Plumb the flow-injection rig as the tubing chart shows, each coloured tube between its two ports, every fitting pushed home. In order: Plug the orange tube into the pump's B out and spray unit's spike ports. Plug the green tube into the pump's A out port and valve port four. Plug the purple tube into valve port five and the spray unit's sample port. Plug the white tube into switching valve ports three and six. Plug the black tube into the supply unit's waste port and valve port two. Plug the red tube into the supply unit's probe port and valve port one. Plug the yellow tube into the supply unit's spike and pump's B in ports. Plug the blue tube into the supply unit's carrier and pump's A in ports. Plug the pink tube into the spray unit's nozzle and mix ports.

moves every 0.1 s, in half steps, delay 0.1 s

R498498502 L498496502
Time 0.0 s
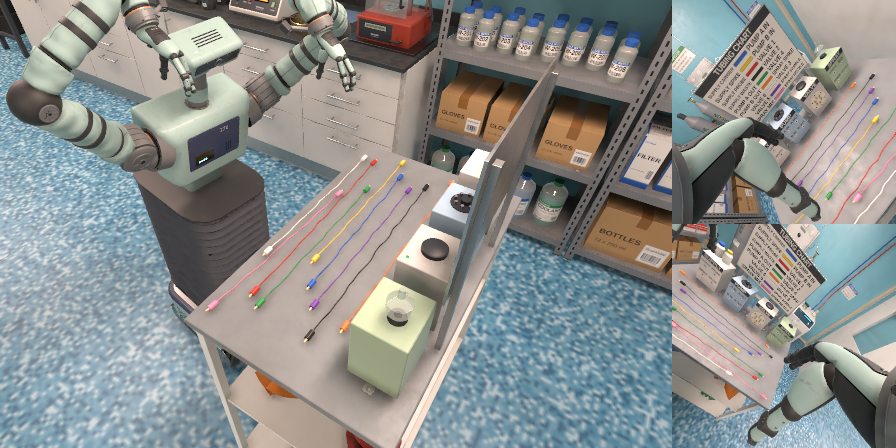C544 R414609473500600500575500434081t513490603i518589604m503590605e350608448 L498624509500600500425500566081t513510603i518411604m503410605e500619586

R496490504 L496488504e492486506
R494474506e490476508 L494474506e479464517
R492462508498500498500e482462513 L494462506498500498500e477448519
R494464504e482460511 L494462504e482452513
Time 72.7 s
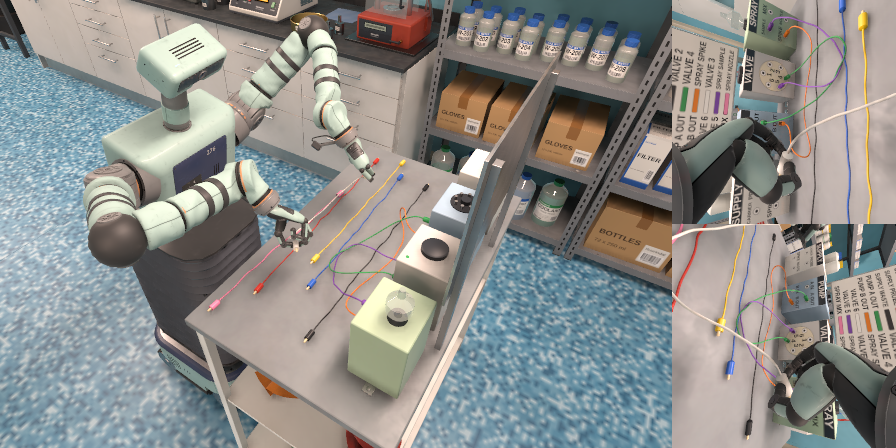C544 R477686423509587452598501520002t515530589i515551591m505538553e406635380 L523686492543588522455499589003t515473591i516451591m505462553e483615569

B507524500
R508498508500500502500 B511538499
B514547499
B515552500
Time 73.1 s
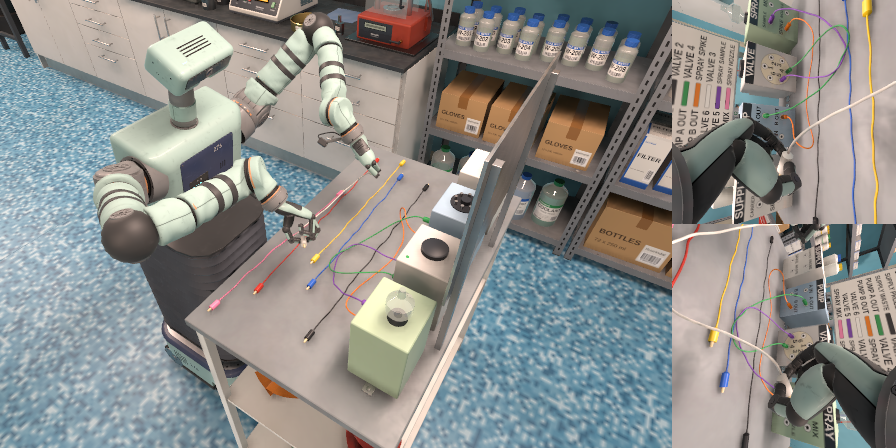C544 R486686431509588453598501520002t515530589i515551591m505538553e419635391 L533685499543587523456499590003t515473591i516451591m505462553e495615580

Rt499510495 B515552500
B513546499
B510537500
B507524500
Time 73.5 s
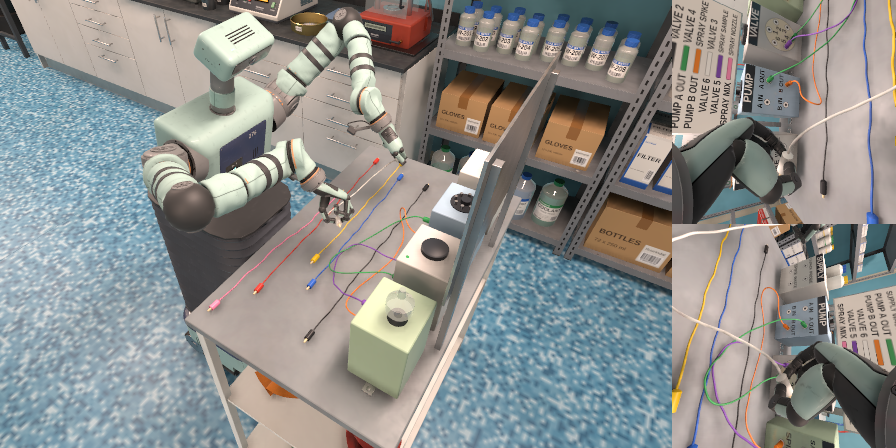C544 R503686445508587452598502520002t515531589i515551591m505538553e431635401 L550686514542588522456499590003t515473591i516451591m505462553e508615591

hold
hold
Lt500495498i501505497
hold
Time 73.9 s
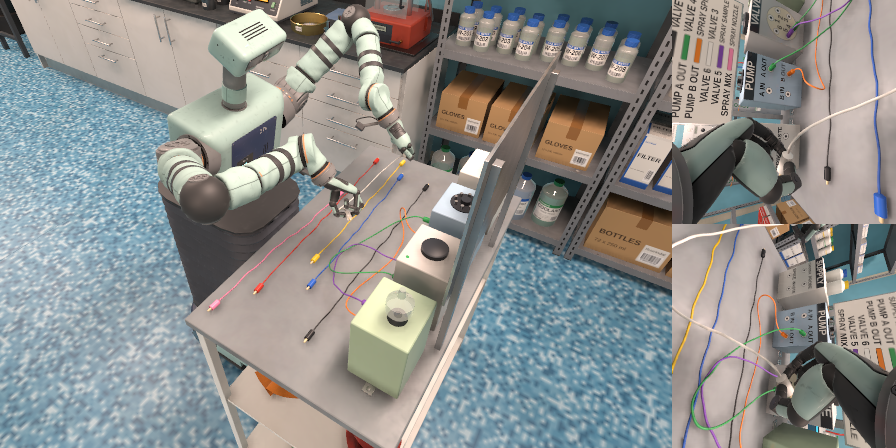C544 R507686449509588453598501520001t514531589i515551591m505538553e435635405 L554686517543588522456499590003t515473591i516451591m505462553e513615594

R504498506
hold
hold
hold
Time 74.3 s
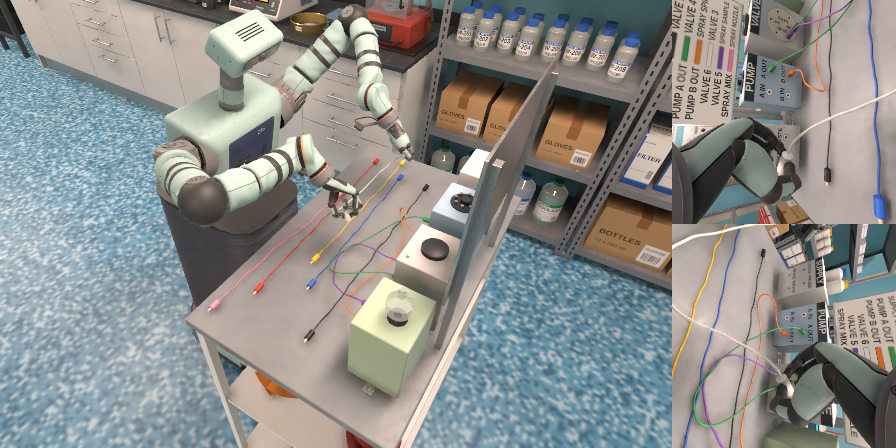C544 R507686449509588452598501520001t513531589i515551591m505538553e436635405 L554686517543588522456499590003t515473591i516452591m505462553e513615595

R496496498 L494494496
R500490492500496500500 L492490486500504500500e506502490
R506482486500490500500 L491482474500506500500e510504486
R513472476500482500500 L483472455500510500500e513502474
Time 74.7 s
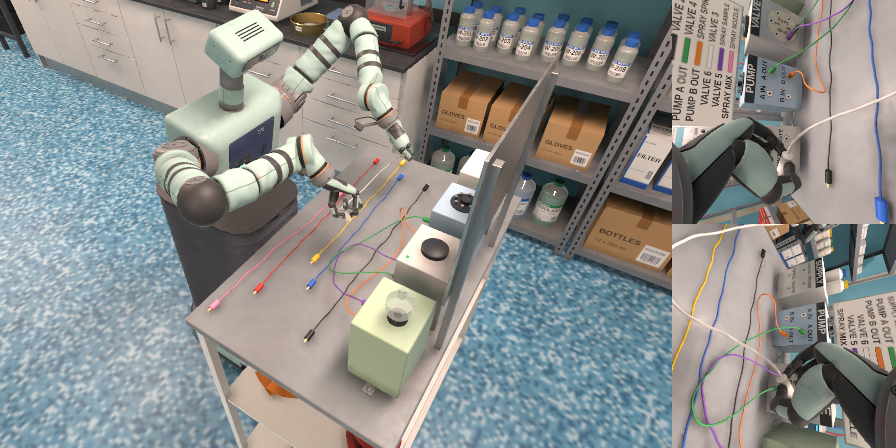C544 R507685448509588453598501521001t513531589i515551591m505538553e435635405 L553685516543588522457499590003t515473591i516452591m505462553e514615594

R517462467502476500500 L478462437500516500500e513502464
R519460463502476498500 L476460429498518500500e515504460
R519462465500476498500 L478462433498516502500t500493497i501506497e515504462
R515468474500482500500 L484468451498514502500t500492496i501507496e509500468
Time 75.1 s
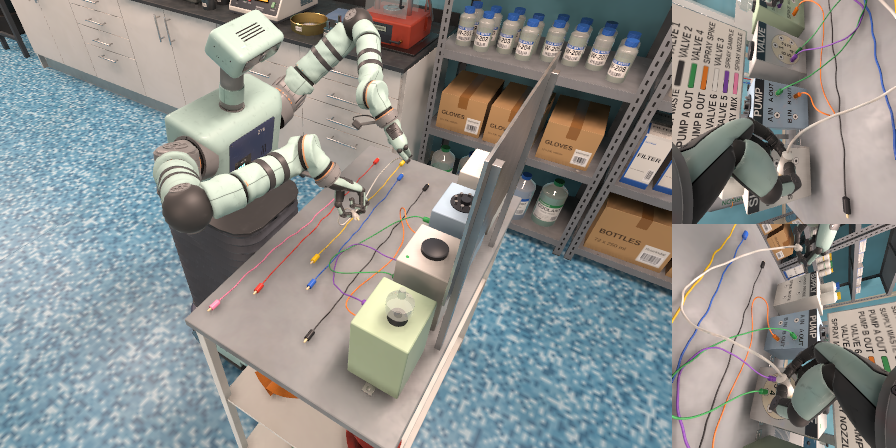C544 R512677440518588456592501539001t513531589i515551591m505538553e428637401 L549677501545588517468499595003t515473591i516452591m505462553e517616585

R509478484500488500500 L487478470498510500500t500491496i501508496e503498476
R502488494500494498500 L492488488t500492497i501507497
R500494500t503509495 Lt500495498i501505498
hold
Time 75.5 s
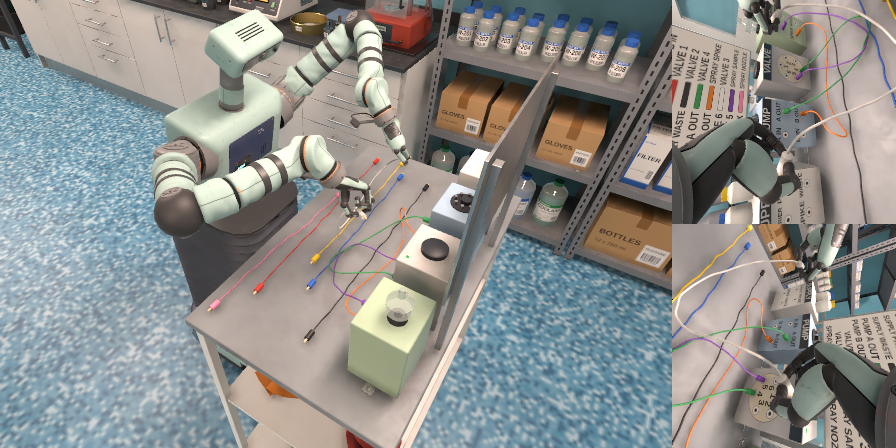C544 R514674437521588458589501546001t513531589i515551591m505538553e426637400 L547674495545588514473499596003t515472590i516452591m505462553e517615583

hold
L498498500i500505497
hold
hold
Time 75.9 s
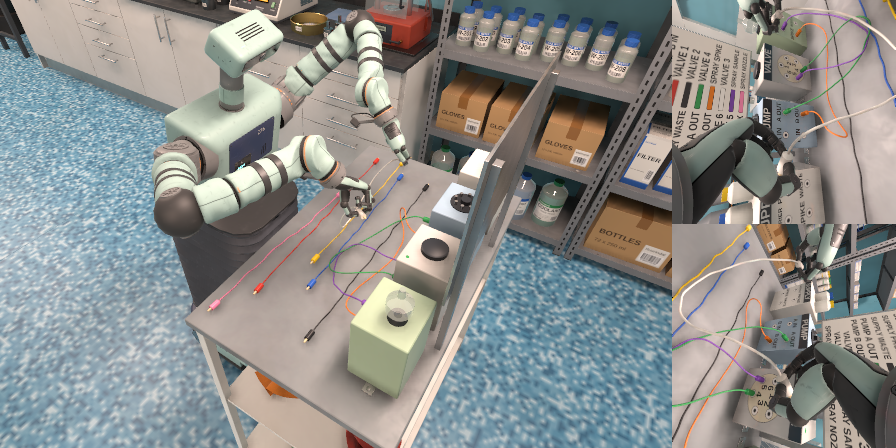C544 R515674437522588458589500546001t515530589i515551591m505538553e426637400 L547674495545588513473499596003t514473591i516452591m505462553e517615583

R498502500 L498502502
R500518500500500502500e510530494 L500516500e492502488
R500536500e516554489 L502534500502500500500e492516486
R502548498e519568485 L502548498502500502500e500534488
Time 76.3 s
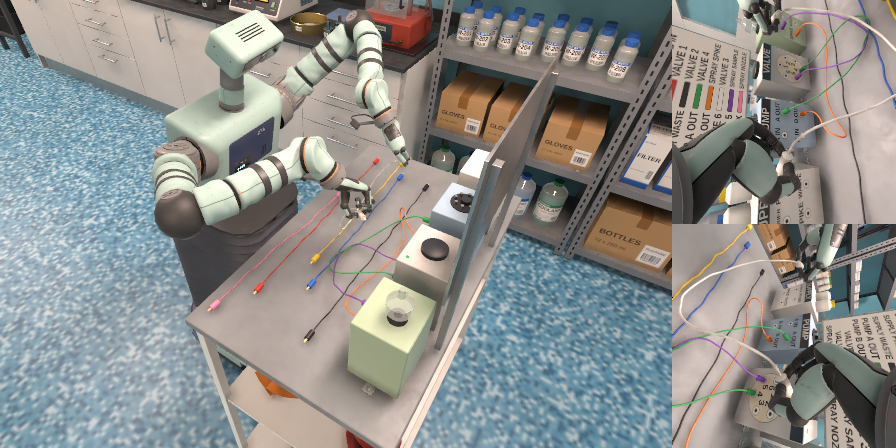C544 R514676437521588458589501546002t515530589i515551591m505538553e427640400 L547676495545588513473499596003t514473591i515451591m505462553e516615582

R502552498500500500500e517568485 L502552498e500532488
R500546500e514558486 L500544500e498528488
R496532504500500500500e512548488 L496532502e498530492
R494530504e514550488 L494532504e498532494
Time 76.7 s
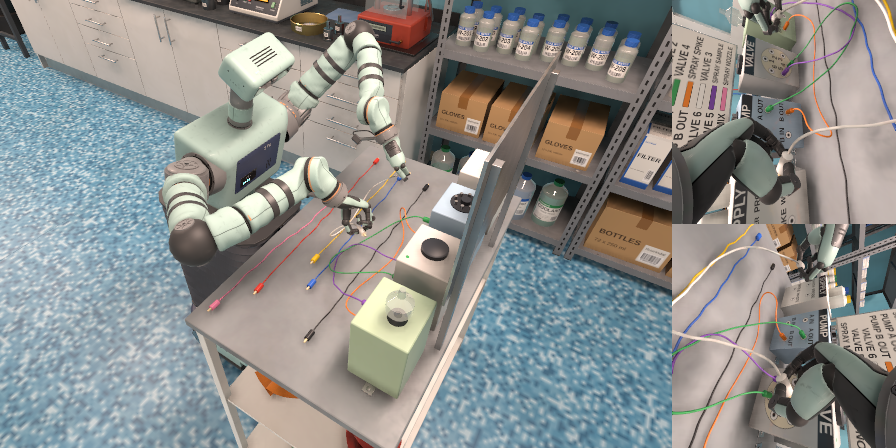C544 R516688436520588458589501546002t515530589i515551591m505538553e430654396 L548688494544588514473498596003t514473591i515451591m505462553e516622580

R496530504e514552488 L494530504e496534496
R496520502e514546488 L496520502500500498500e498538502
R496502502498500498500e510528492 L496504502e498528504
R496492504 L496492504t500493497i501506497
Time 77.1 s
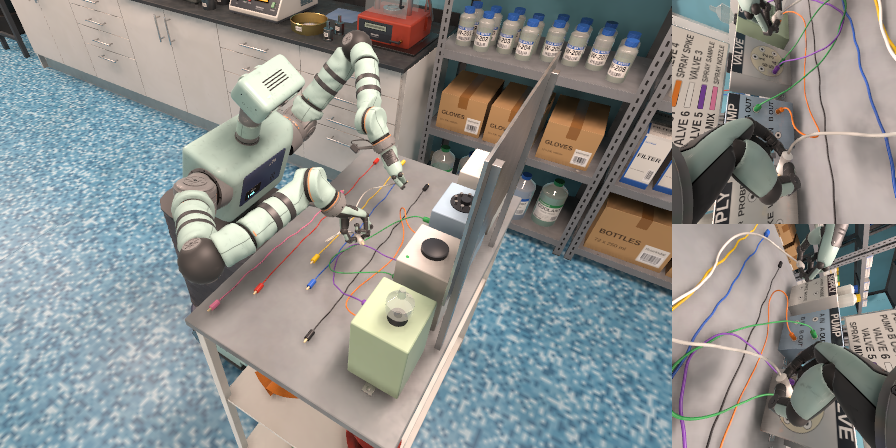C544 R515695437520588458589501546002t515530589i515551591m505538553e433664394 L547695494545588514473499596003t514473591i515451591m505462553e515630580

Lt500494498i501505498
hold
hold
Li501505497
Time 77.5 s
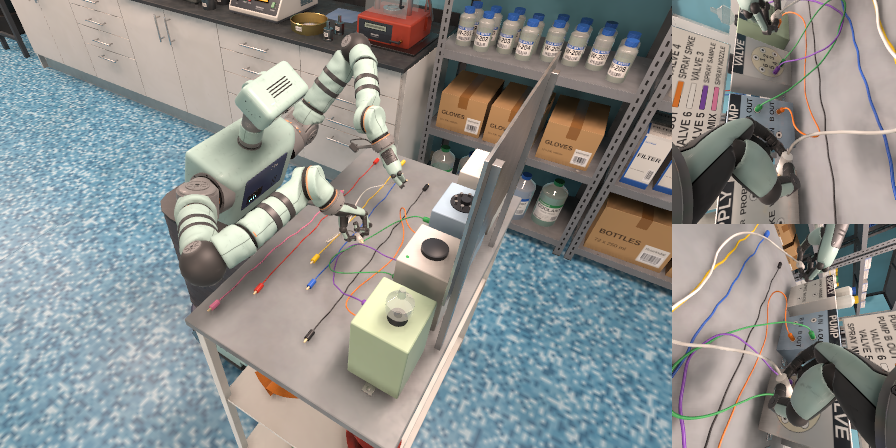C544 R514694437522588457589501546002t515530589i515551591m505538553e433665393 L547694495545588514473499596003t514473591i515451591m505462553e515631581

hold
hold
hold
L502496514e512512512
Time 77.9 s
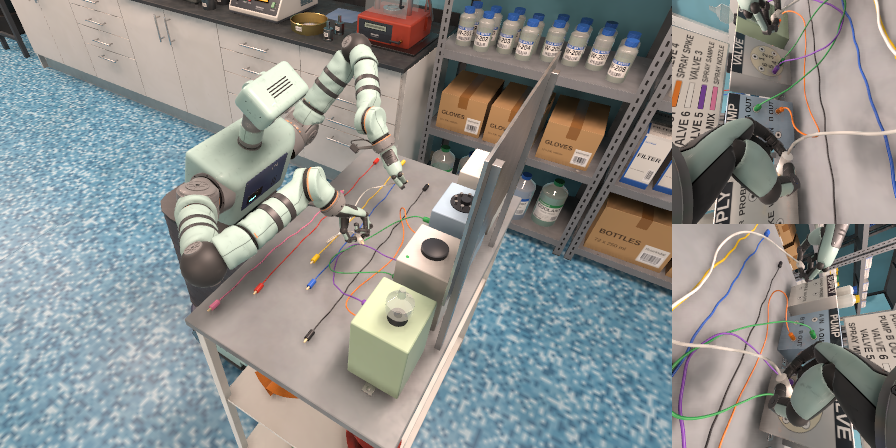C544 R515694437521588457589501546002t515530589i515551591m505538553e433665393 L547694495545588514473499596003t514473591i515451591m505462553e515631581

L509494526e523528531
L519490543e526540549
L526488559
L532484573i501506497
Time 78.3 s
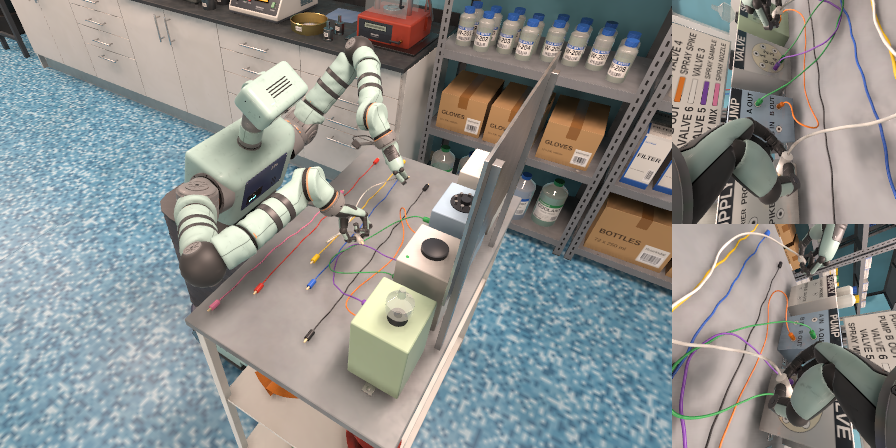C544 R514694437521588457589501546002t515530589i515551591m505538553e433665393 L550693500545588514473499596003t514473591i515451591m505462553e518636589

L534482577t501493497i501507497
L532484571t501491496i502508496
L528486563t501490495i502509495
L521488547t501489494i502510494
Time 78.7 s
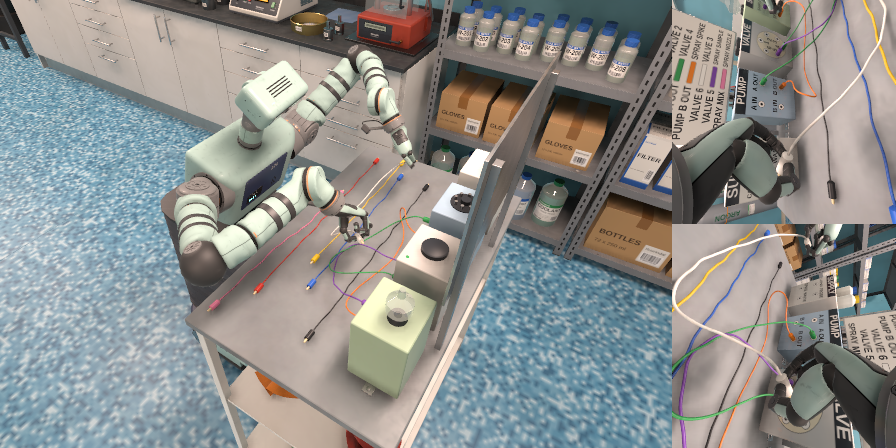C544 R515694437521588457589501546002t515530589i515551591m505538553e433665393 L558690518545588513474499596003t514472591i516452591m505462553e520653609

L513492530t501488494i501511493
R496498500 L506494514t501490496i501509495
Lt501494498i499506497
L496496500t502496498i498505497
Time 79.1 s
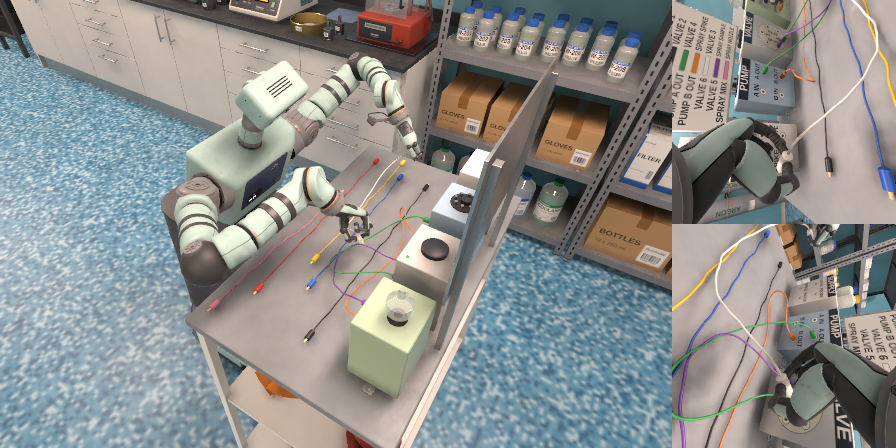C544 R515694437521588457589501546002t515530589i515551591m505538553e433665393 L561689523545588513473499596002t513471590i518452591m505462553e521658611

Lt502496498
hold
hold
hold
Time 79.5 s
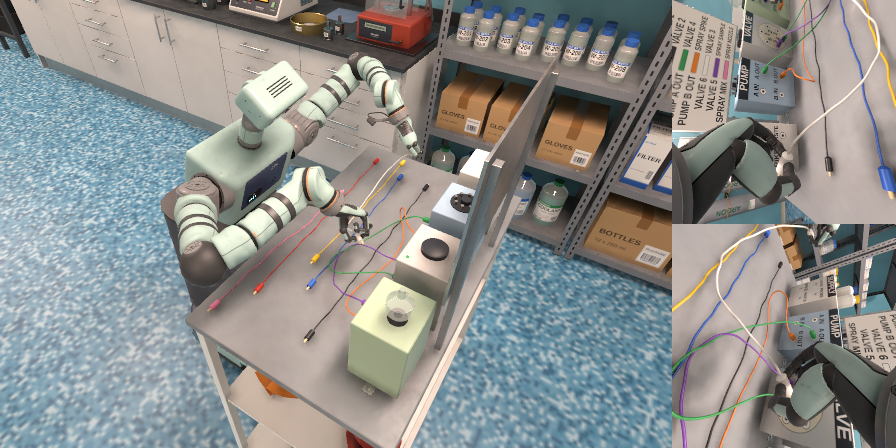C544 R514694437521588457589501546002t515530589i515551591m505538553e433665393 L561689523545588514473499596003t514473591i515452591m505462553e521657611

L502504510
L507510520500504500500
L513518534500506500500
L519526547500508498500
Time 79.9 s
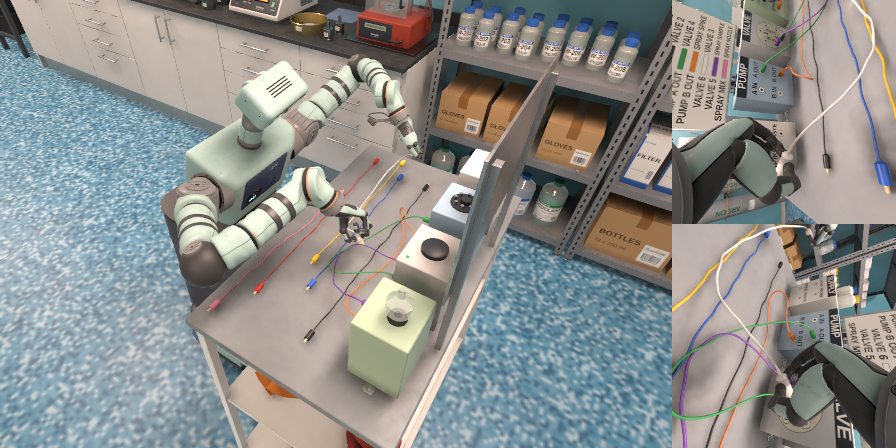C544 R514694437521588457589501546002t515530589i515551591m505538553e433665393 L562691526545588513475499597003t515473591i515452591m505462553e521664615

L520528549500508498500
L521526547500508500500t500493497i501506497e493560524
L515520536500506500500t500492496i501507496e491544518
L507512522500504500500t500494498i501505498e494524510
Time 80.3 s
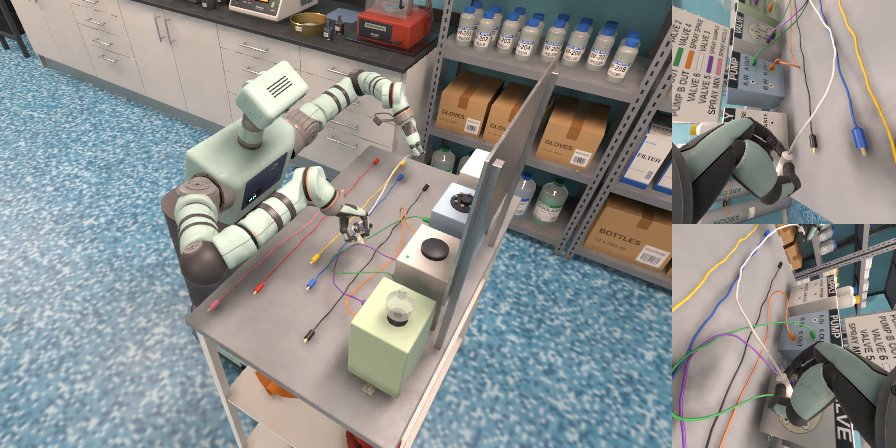C544 R515694437521588457589501546002t515530589i515551591m505538553e433665393 L567697537547588509481500598003t514473590i515452591m505462553e520680622

L502504510
hold
L496496500502500500500i501505497
hold
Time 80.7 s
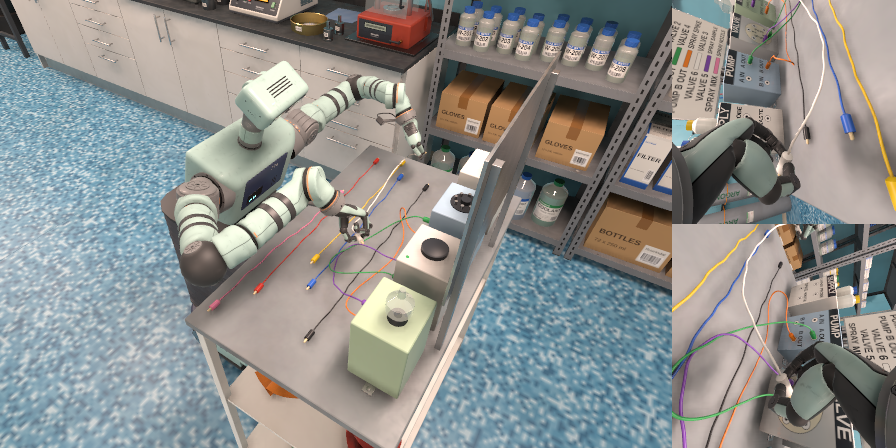C544 R514694437521588457589501546002t515530589i515551591m505538553e433665393 L568699539547588508483500598003t514473591i515451591m505462553e519681622

L498496502
Le510516494
Le520536489
Le523546483
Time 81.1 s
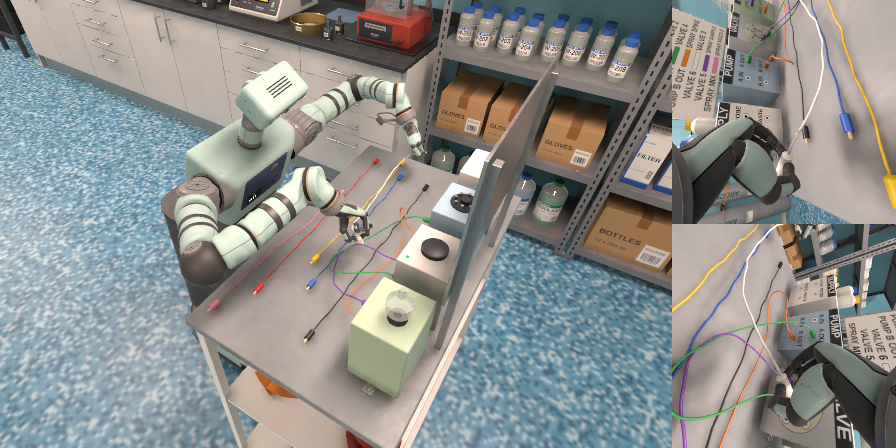C544 R514694437521588457589501546002t515530589i515551591m505538553e433665393 L568699539546588509483499598003t514473591i515451591m505462553e521686621

Le525550479
Le525556477
Rt500510495 Le525554471
Le517536479
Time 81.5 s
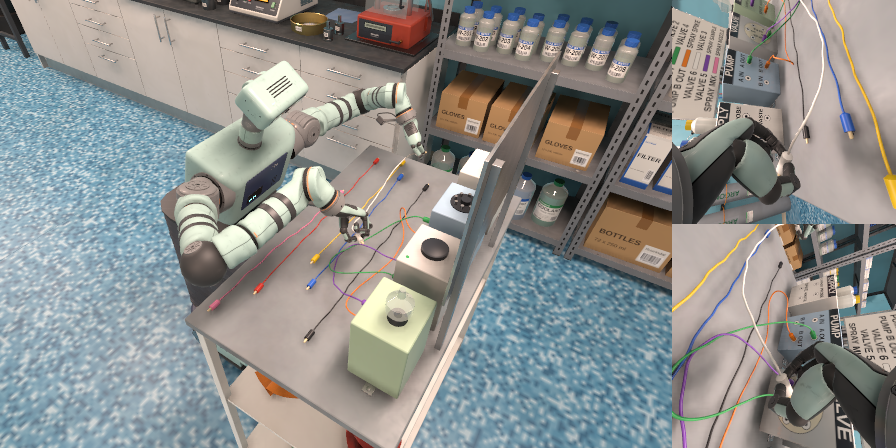C544 R515694437521588457589501546002t515530589i515551591m505538553e433665393 L568699539546588509483499599003t514473591i515451591m505462553e526698616

hold
L496496500
hold
hold
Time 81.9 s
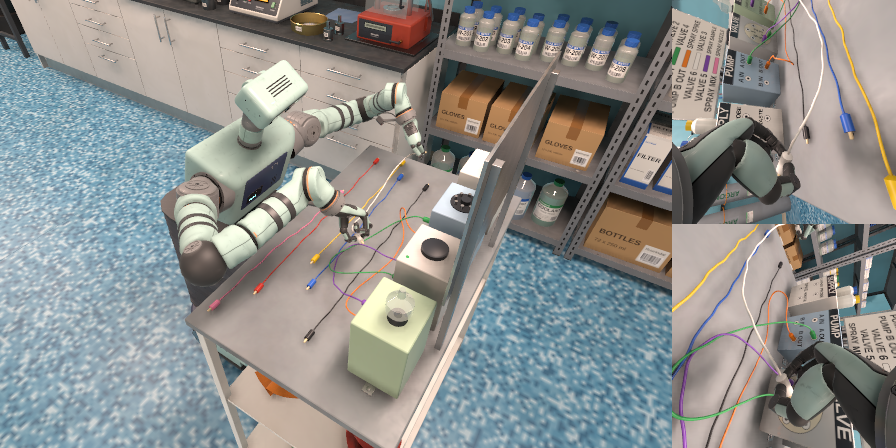C544 R514694437521588457589501546002t515530589i515551591m505538553e433665393 L568699539547588509483499599003t514473591i515451591m505462553e527699615

R498498496500498500500 L494490486
R500500494500494500500 L489482468500498500500
R500504490502490500500 L482470443500496500500i501506497
R501506484502488500500 L478464425498496500500t501493497i501507497e531416463
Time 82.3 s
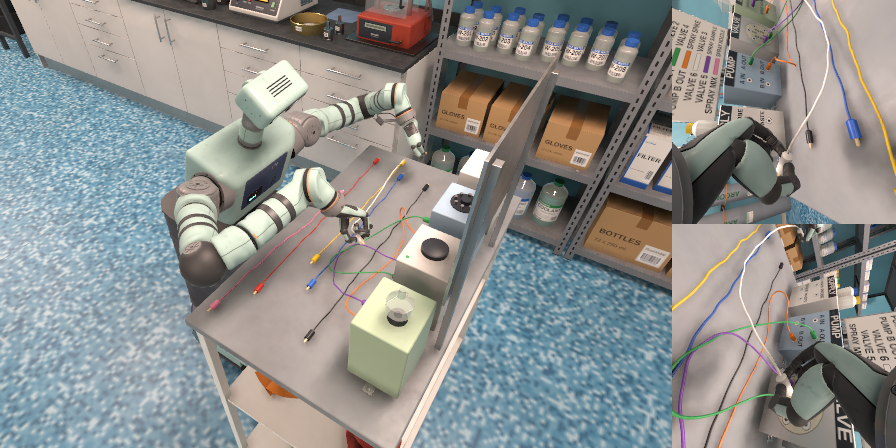C544 R515695437522588458588501548002t515531589i515551591m505538553e432666393 L568697535546588510482499598003t514473591i515451591m505462553e528694614

R503508480500484500500 L477462419498496500500t501491496i501508496e544444443
R505508480500482498500 L475462417498496500500t501490495i502509495e559478416
R505508480502480498500 L469464411498500500500t501488494i502510494e563496400
R505512478502478500500 L459472405498504500500
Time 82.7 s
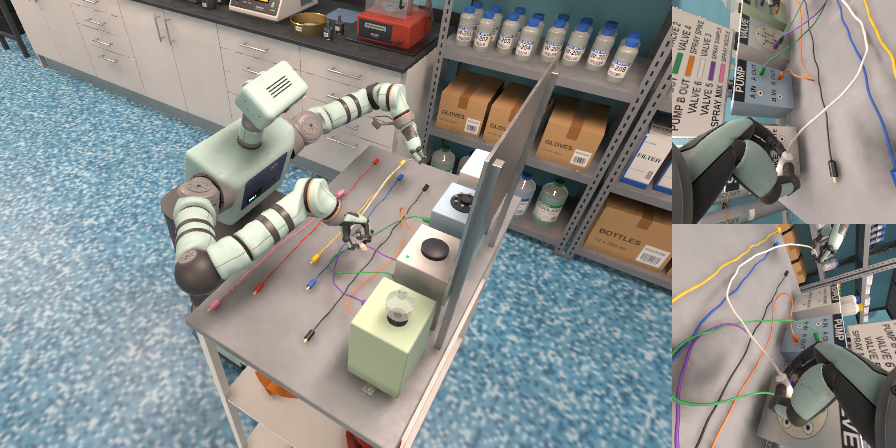C544 R516697433527588461582501558002t515531589i515551591m505538553e430670391 L563690518546588512478498598003t514472591i515452591m505462553e538681602

R507512476500478500500 L451484404498508498500
R505510476500478500500 L447494406498514498500
R505512478502478500500 L445498408496516500500
R507512478502478500500 L445500408496516502500e517512399
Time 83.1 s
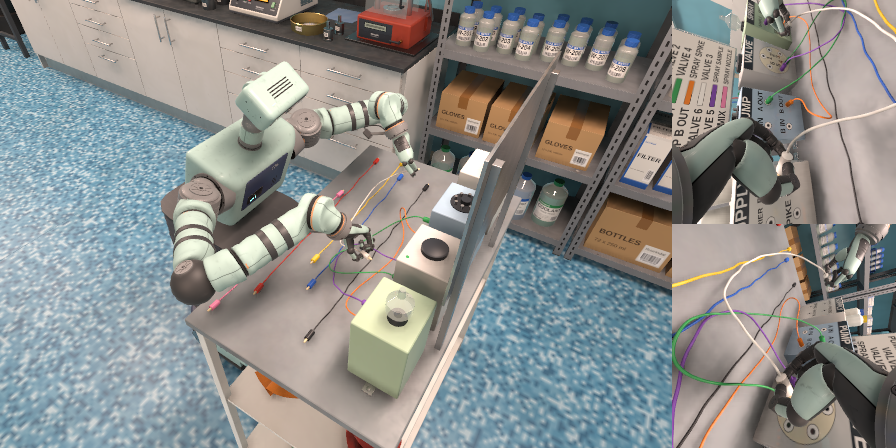C544 R518700428533589467570501571002t515531589i515551591m505538553e427675390 L554687497547588509483498599002t514472590i515452591m505462553e548679579

R511512476500480500500 L445502410498516502500e511516398
R515512476500482500500 L447504410498516500500
R519512477500486500500 L451510410498514500500
R523510479500492500500 L455514411498514502500
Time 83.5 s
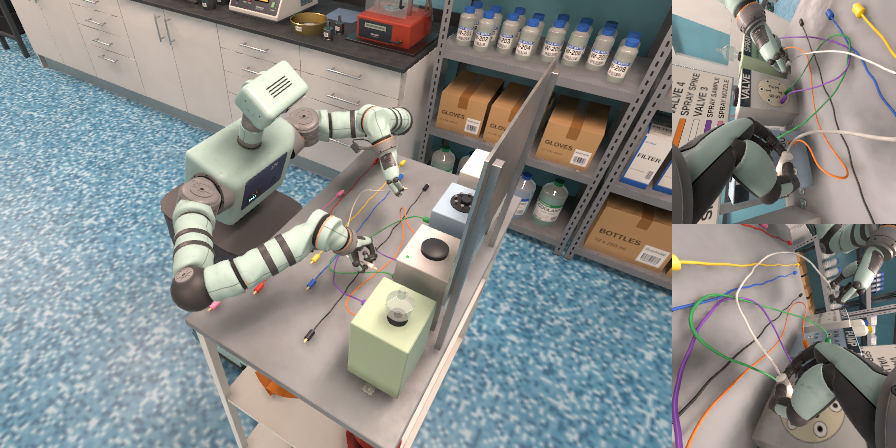C544 R522704422537589474557500582002t515531589i515551591m505538553e428680389 L541688473547588503496499600002t514472590i515452591m505462553e550680552

R523508483 L469526421498514502500
R523506485498498498500 L484538433496512500500
R520504489 L495536454496510500500e489554460
R516502493500500500500 L499528470
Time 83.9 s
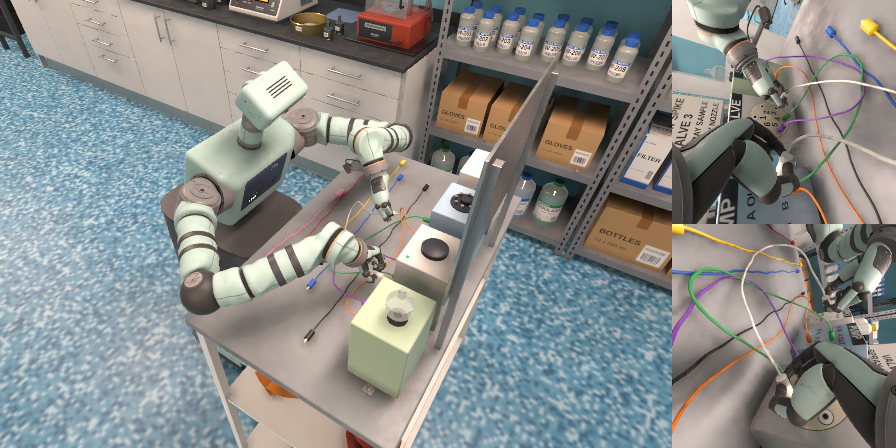C544 R527706418538589475555500584002t515531589i515551591m505538553e431683390 L536694457547589499504499600002t514472590i515452591m505462553e548684540

R508500496 L500516486498504500500
Lt502492497i502509495
Lt501495498i501505497
hold
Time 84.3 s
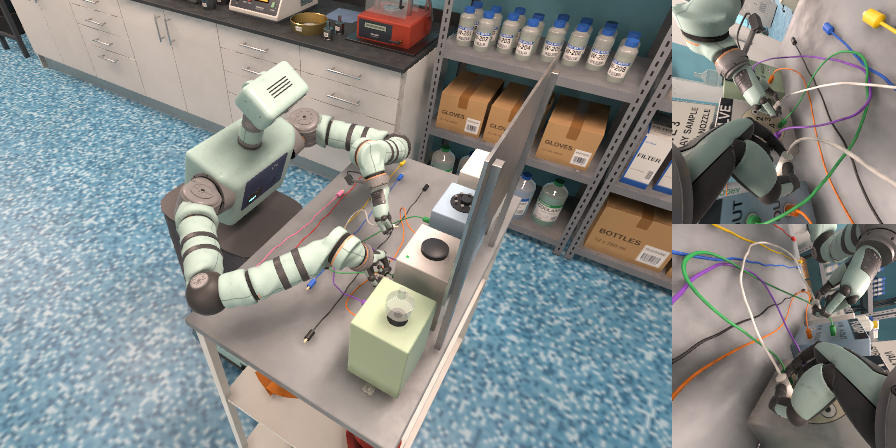C544 R529707416538589476554500584002t515531589i515551591m505538553e432683390 L536698453546589497507500600002t514472590i516452591m505462553e547689537

L500498502
Lt501495498
hold
R500494504 L500498504
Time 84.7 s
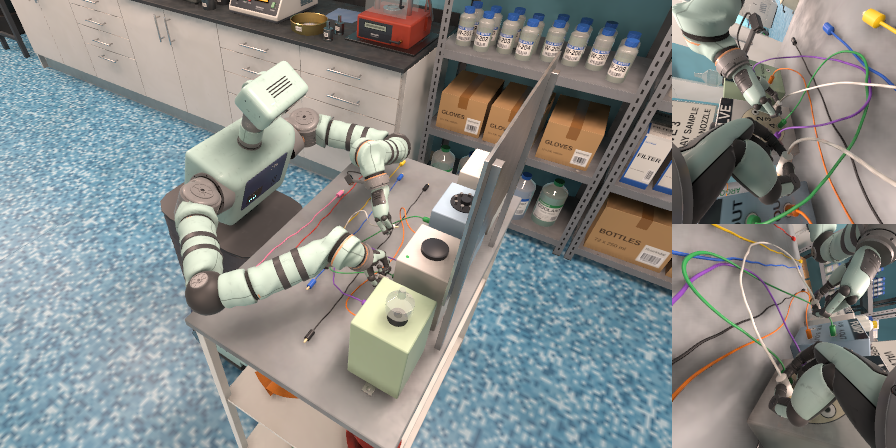C544 R529707416538589475555500584002t515531589i515551591m505538553e432683390 L536698453546589496507500600003t514472590i515451591m505462553e547690537

hold
R500496502 L500496502
L500496502
hold
hold
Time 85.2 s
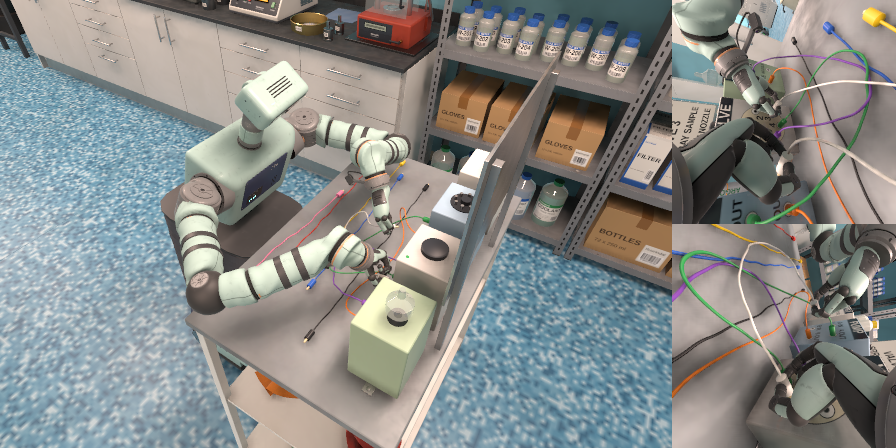C544 R529707416538589475555500584002t515531589i515551591m505538553e433683390 L536699453546589496507500600003t514472591i515451591m505462553e547690537

R502496500502498504500
R506494498506498508500
R506494498506498508500
R506494496506498508500
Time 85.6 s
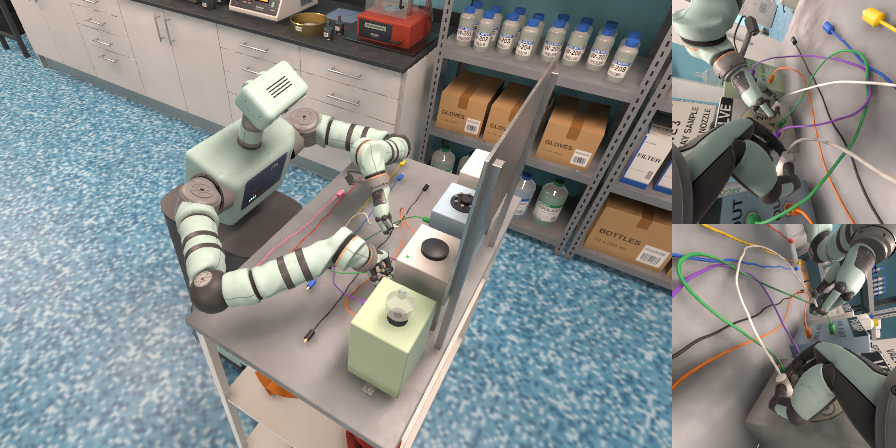C544 R530707416535591478554499584002t515531589i515551591m505538553e435683391 L536699453546589496507500600003t514472591i515451591m505462553e547690537

R504494498
R504494498
R504496498
R506496498
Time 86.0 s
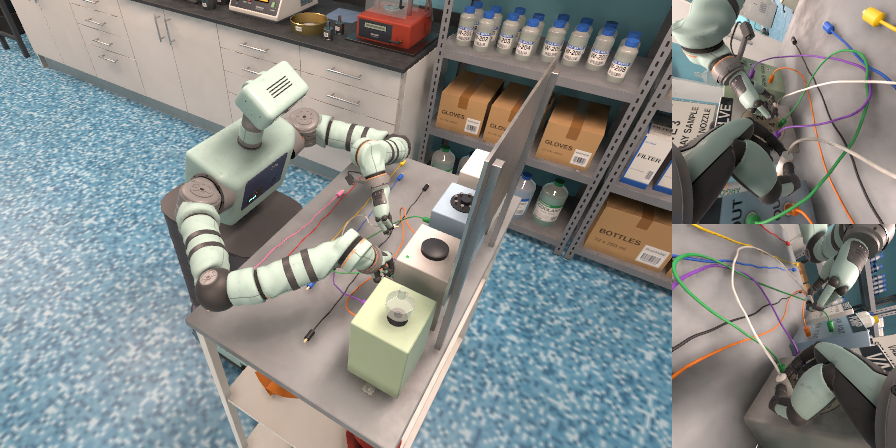C544 R531706415532593481553499585002t515531589i515551591m505538553e437683392 L536699453546589496507500600003t514472591i515451591m505462553e547690537

hold
hold
R500498500
hold
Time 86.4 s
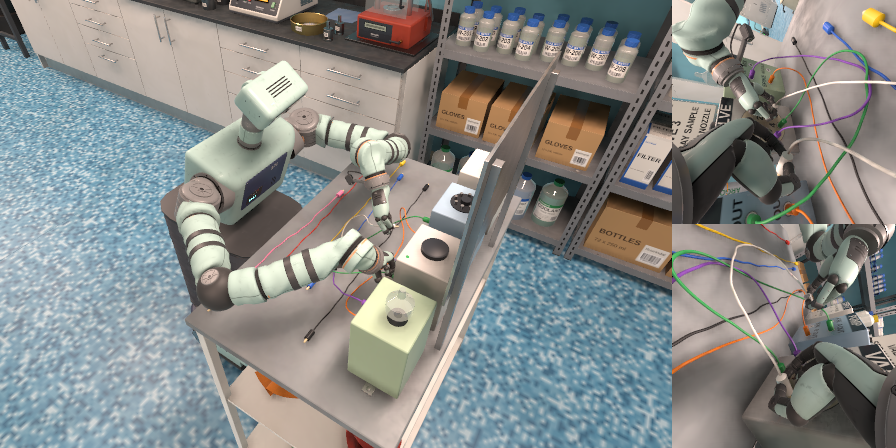C544 R532706414532593480553499585002t515531589i515551591m505538553e438683392 L536698453546589496507500600003t514472591i515451591m505462553e547690537

hold
R500498500500490500500t500512494i502488494
R500498498500480500500t502518489i504482489
R502500496500478500500t502519488i504481488
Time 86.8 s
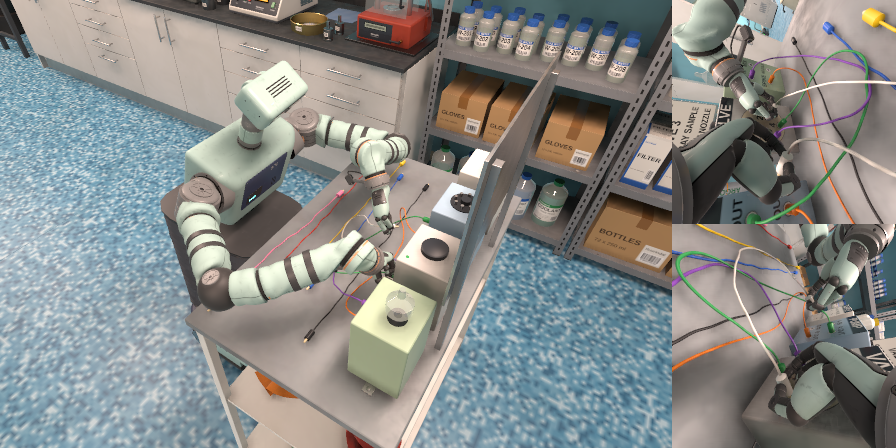C544 R532706414534593483546499589001t515531589i515551591m505538553e439684393 L536698453546589496507500600003t514472591i515451591m505462553e547690537

R506500494498478500500t502520487i504481487
R506498494498482500500
R508498494500488500500
R508498494500492500500
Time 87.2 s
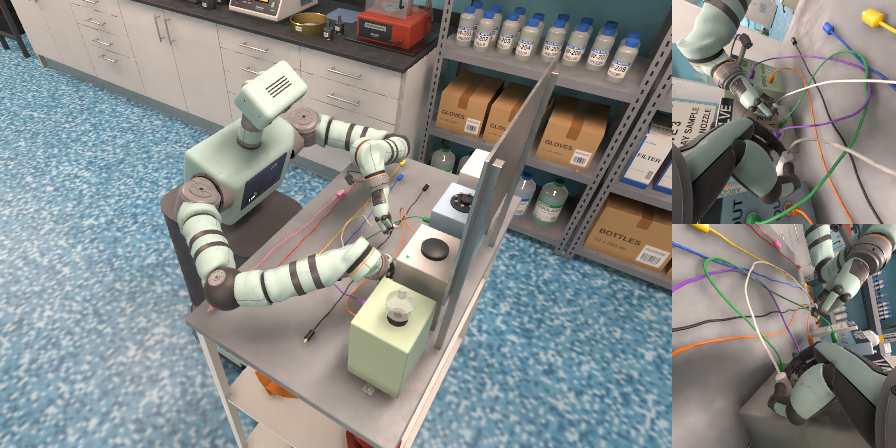C544 R533706413536592487535500594001t516531589i516551591m505538553e441685394 L536698453546589496507500600003t514472591i515451591m505462553e547690537

R508498494500494500500
R512498494500504500500
R514498496500514500500
R512498496500512500500
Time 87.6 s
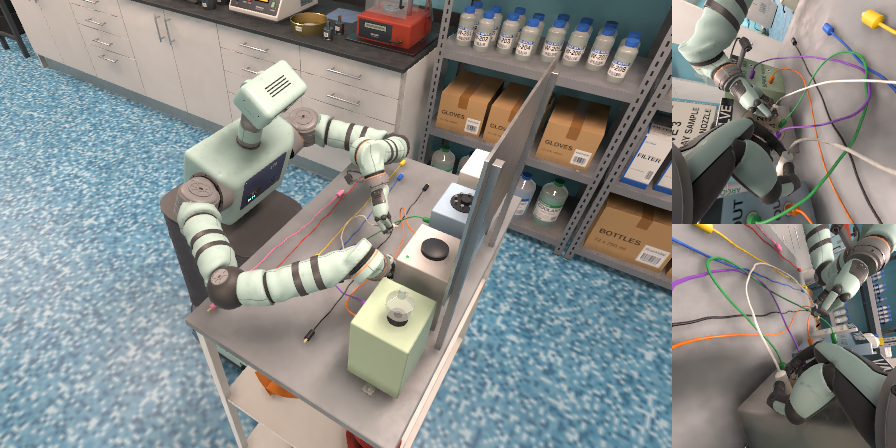C544 R533706413536592487534499594000t518532589i516551591m505538553e443685394 L536698453546588496507500600003t514472591i515451591m505462553e547690537

hold
hold
hold
Le504482508
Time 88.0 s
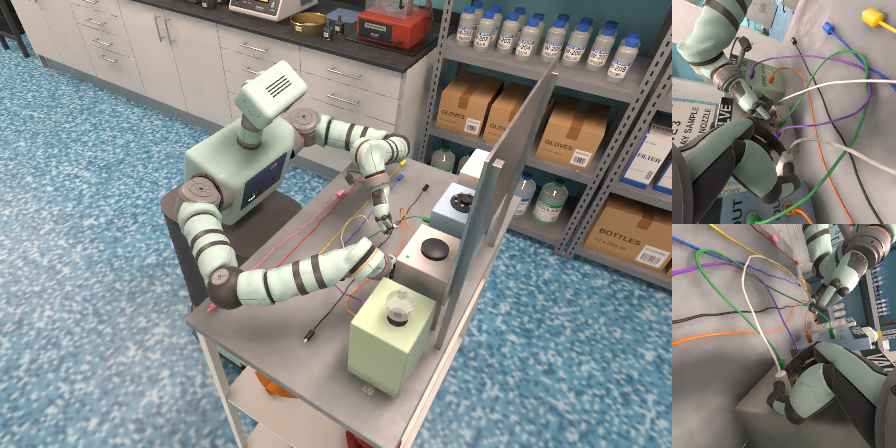C544 R534706413536592486538499593000t518532589i516551591m505538553e443685394 L536698453546589496507500600003t514472591i515451591m505462553e547690537

Le507442524
Li501506497e505416530
Lt500493497i501507496e499410532
Lt500492497i501508496e491412526
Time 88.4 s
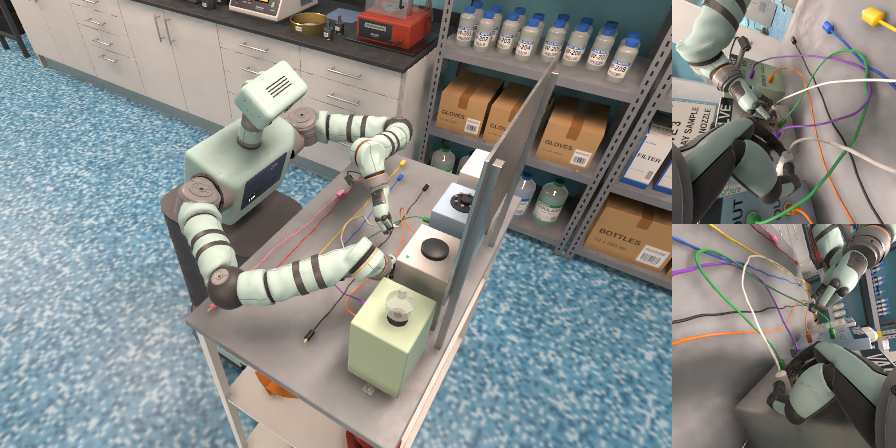C544 R534706413536592486538499593000t518532589i516551591m505538553e443685394 L536699453547588497507500600003t514472591i515451591m505462553e548678542

L498496500t501491496i502509495e483412519
Lt501490495i502510494e478414513
L500496502t501489495i502511494e472420511
Le466422507
